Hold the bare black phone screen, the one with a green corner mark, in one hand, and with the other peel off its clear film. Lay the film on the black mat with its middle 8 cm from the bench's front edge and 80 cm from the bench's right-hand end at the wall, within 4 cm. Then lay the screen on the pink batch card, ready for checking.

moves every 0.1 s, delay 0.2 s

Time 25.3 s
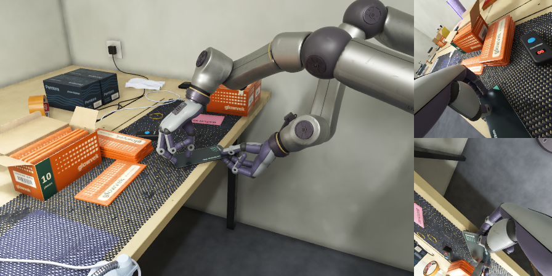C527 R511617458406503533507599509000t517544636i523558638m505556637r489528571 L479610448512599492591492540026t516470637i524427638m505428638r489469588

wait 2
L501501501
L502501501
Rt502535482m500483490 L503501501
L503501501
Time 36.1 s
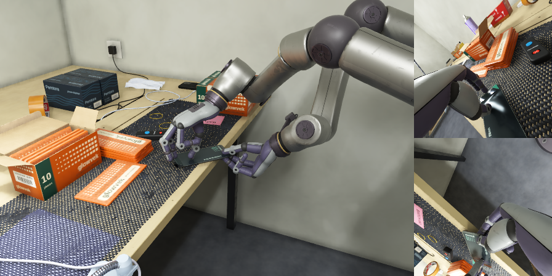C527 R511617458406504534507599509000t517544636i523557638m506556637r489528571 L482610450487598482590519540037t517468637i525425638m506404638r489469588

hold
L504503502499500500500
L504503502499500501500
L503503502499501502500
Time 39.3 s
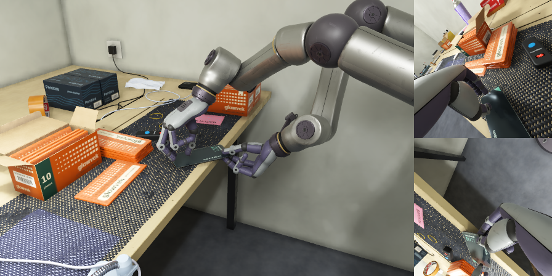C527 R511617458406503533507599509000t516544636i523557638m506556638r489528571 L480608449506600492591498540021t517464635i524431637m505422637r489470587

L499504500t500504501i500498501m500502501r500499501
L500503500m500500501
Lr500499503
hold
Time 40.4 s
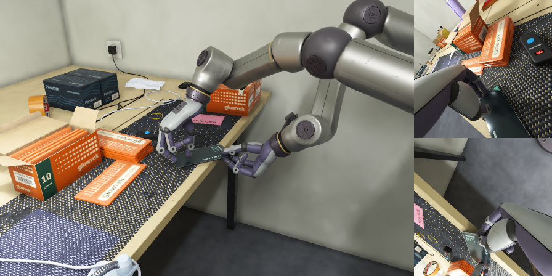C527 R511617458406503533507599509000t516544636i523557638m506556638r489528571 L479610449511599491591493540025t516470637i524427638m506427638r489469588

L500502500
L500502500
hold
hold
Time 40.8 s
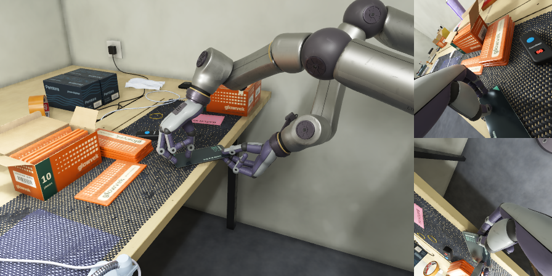C527 R511617458406503533507599509000t516544636i523557638m505556638r489528571 L479610449511599491591493540025t516470637i524428638m506427638r489469588

L500501500
Li500499500
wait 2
L501501500
L502501501
L503502501i500499500
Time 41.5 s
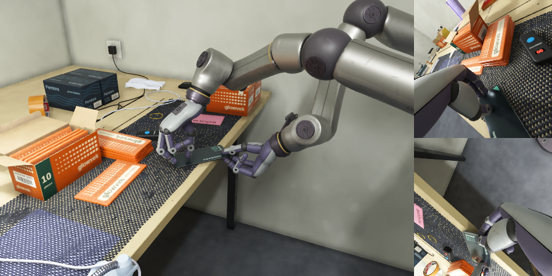C527 R511617458406503533507599509000t516544636i523557638m506556638r489528571 L479611449511599491591493540025t516469637i524428638m505427638r489469588

L504502502i500499500
L505505502
L506507502500500499500
L504507502501500497500i500503499
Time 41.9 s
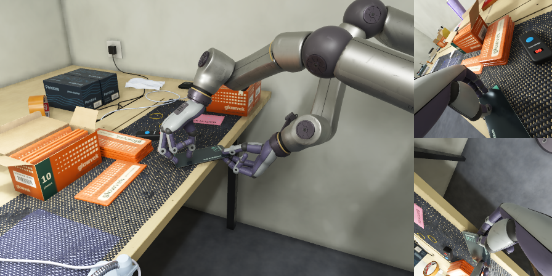C527 R511617458406503533507599509000t516544636i523557638m506556638r489528571 L480610449511599491591494540027t516469637i525425638m505427638r489469588

L503508501502500494500i500504499
L502509501502500493500i499506499
L503509501502501493500i499506500
Li499507500
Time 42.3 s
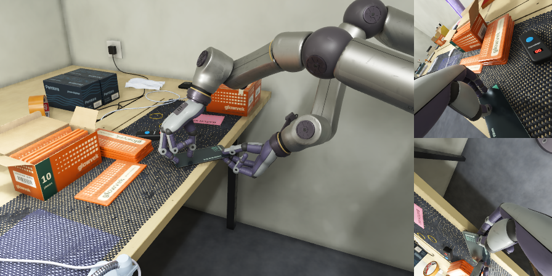C527 R512617458406503533507599509000t516544636i523557638m505556638r489528571 L480610449514599493591490541027t516470637i525423638m505427638r489469588

L505510502501501496500
Li499507499
Li499508499
hold
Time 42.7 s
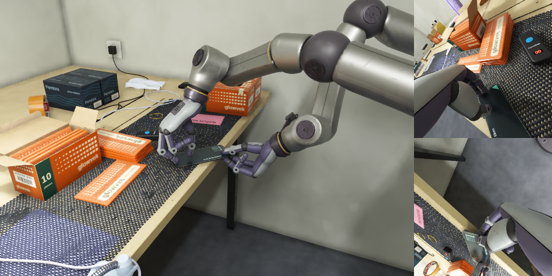C527 R512617458406503533507599509000t516544636i523557638m505556638r489528571 L480610449517598495591486540027t516470637i525424638m506427638r489469588

L506510501499500500500i499509498
L507510502498501502500
L507509502497501503500i499509498
L507507502497500503500
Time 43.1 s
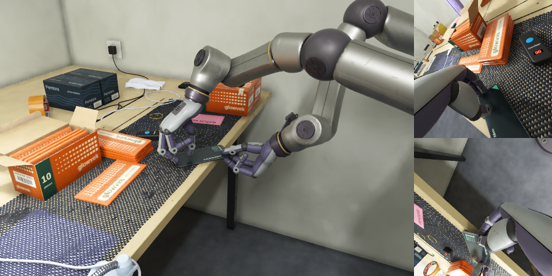C527 R512617458406503533507599509000t516544636i523557638m505556638r489528571 L480610449514599494591489540027t516470637i525425638m505427638r489469588

L506506502497500503500i499510498
L506506502498501504500
L505505502498501504500i499512497
L505504502498500504500
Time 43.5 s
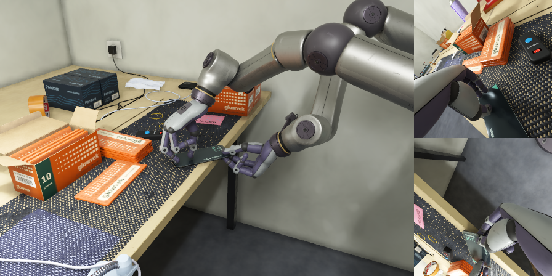C527 R512617458406504533507599509000t516544636i523557638m505556638r489528571 L481611450506599490591498541027t516470637i525424639m505427638r489469588

L504503501498500502500i499513496
L503504501i499514496
Li499515496
hold
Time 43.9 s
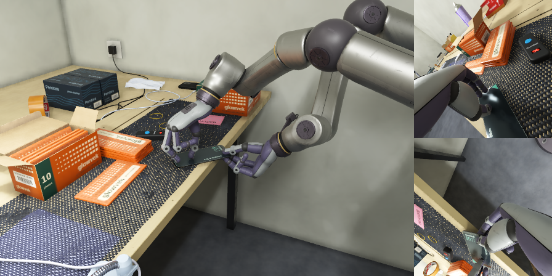C527 R512617458406504534507599509000t516544636i523557638m505556638r489528571 L481611450501599487591504540027t516469637i525424639m505427638r489469588

Lt500502500i500502499m500490500
Lt500503500i500503498m500489500
Lt500504500i500504498m500489500
Lt500507501i499507498m500488500
Lt500508502i499510498m500488500
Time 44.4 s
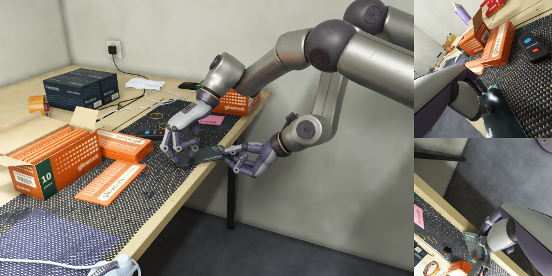C527 R512617458406504533507599509000t516544636i523557638m506556638r489528571 L482611450501599487591504540031t516469636i525422638m505420638r489469588

Lt500509502i499512498m500492500
Lt500508502i499511499
hold
hold
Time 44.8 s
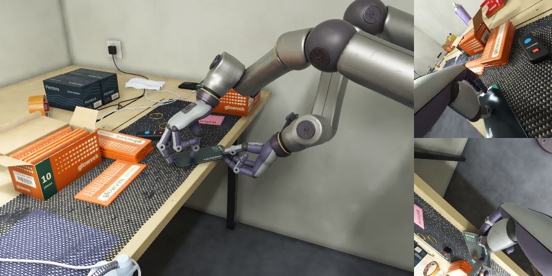C527 R512617458406504534507599509000t516544636i523557638m505556638r489528571 L481611450501599487591504540040t516472637i525423638m506407638r489469588

hold
L504504501499500502500
L505503501498500505500
L505503502497501505500
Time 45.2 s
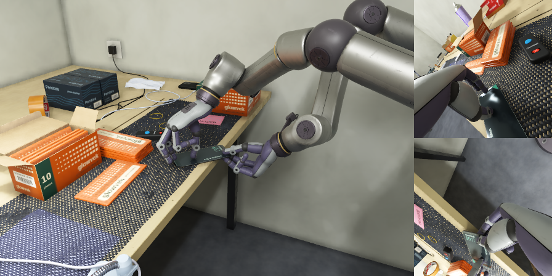C527 R512617458406504534507599509000t516544636i523557638m505556638r489528571 L481610450501599487591504540044t515476638i525424639m506406638r489469588

Rt502534483i498476487 L505502502497501505500
L505502502497500505500
L504502502498500505500t502494498i500501499
Lt503488497
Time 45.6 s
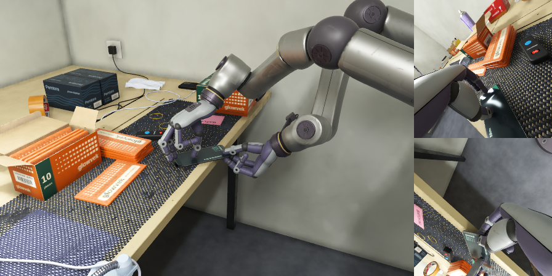C527 R512617458406504534507599509000t517544636i523557638m506556638r489528571 L482610450493598484591513540044t516476638i525425639m505406638r489469588

L502503501t504486496i500500498
Lt502493498i500502498
Lt500502501i500506498
Lt498506502i499509499
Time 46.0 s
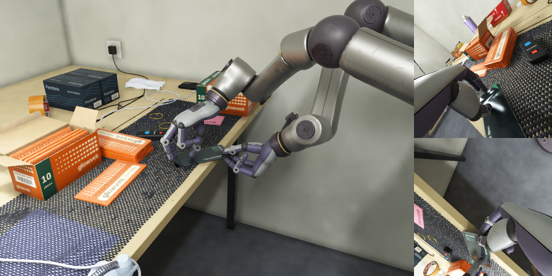C527 R512617458406504533507599509000t517544636i523557638m506556638r489528571 L483610450489598482590518540036t518466635i525422638m505406638r489469588

Lt499506502i499510500
Li499508501
R500500500 L500500500500500500500i499509500
Lt499502500i499512498
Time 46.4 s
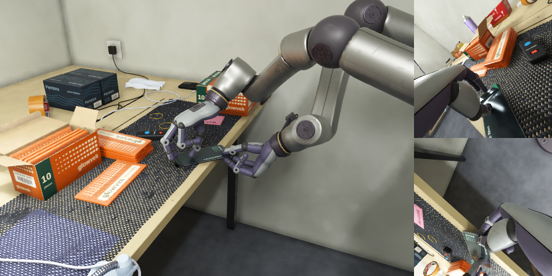C527 R512617458406504533507599509000t517544636i523557638m505556638r489528571 L483610450489598482590518540038t518469636i525422638m505406638r489469588

Li499511497
Lt500501500i499507498
Li500503498
Lt500499500i500500498
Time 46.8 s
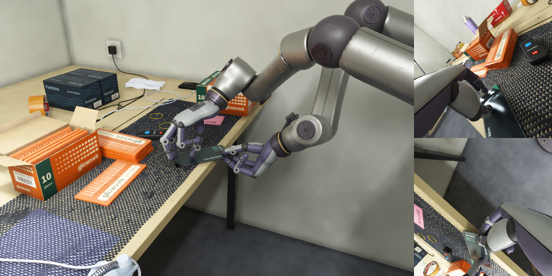C527 R512617458406504533507599509000t517544636i523557638m505556638r489528571 L482610450488598482590518540039t517471637i525425639m506406638r489469588

Li500499498
Li500501498
Li500503499
Lt500501500i499506500
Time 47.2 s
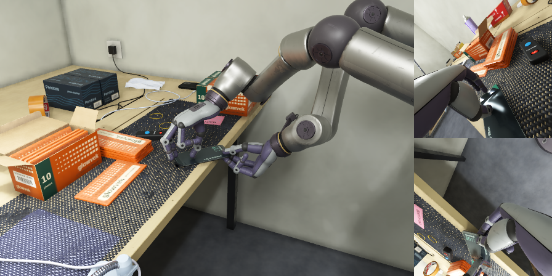C527 R512617458406503533507599509000t517544636i523557638m505556638r489528571 L483610450488598482590518540040t517471637i525423637m506406638r489469588

L500501500501500500500i499507501
L502501500504501499500
L503500499508501499500i499507500
L502500499509501499500i499510499
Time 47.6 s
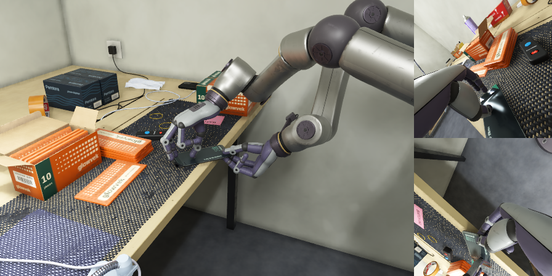C527 R512617458406503533507599509000t517544636i523557638m506556638r489528571 L482610450488598483590518540040t517471637i525424638m506406638r489469588

L502500499509501499500i499513497
L502501499509502498500
L502501499506502498500i499510497
Li499508497
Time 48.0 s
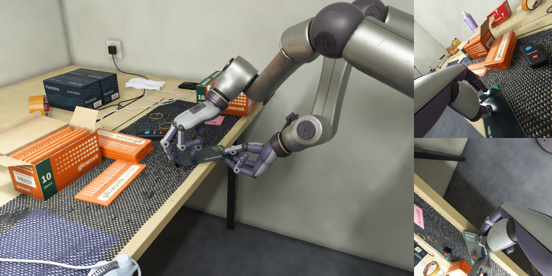C527 R512617458406504533507599509000t517544636i523557638m505556638r489528571 L483609450488599495591513541040t517471637i525423639m506406638r489469588

Li499507497
R500500500 L500500500500500500500i499508497
Li499510497
Li499509498
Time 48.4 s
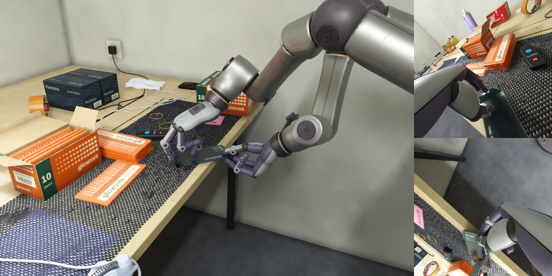C527 R512617458406504533507599509000t517544636i523557638m505556638r489528571 L483609450489599500591510540040t517471637i525424638m505406638r489469588

Li499507499
Li500505501
Li500504501
L502502500504501499500i500501501
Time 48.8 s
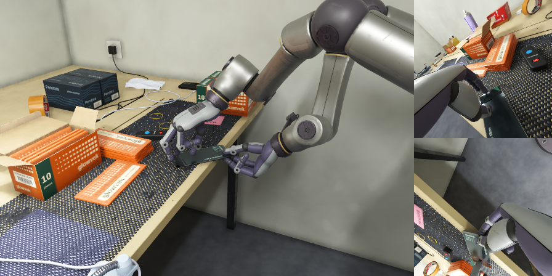C527 R512617458406503533507599509000t517544636i523557638m506556638r489528571 L483608450489599500591510540038t517471637i524427637m506406638r489469588

L502502499509501499500i500501500
L502502499511501500500i500501499
L502502499512501500500i500499499
L501500499512501499500i500498499
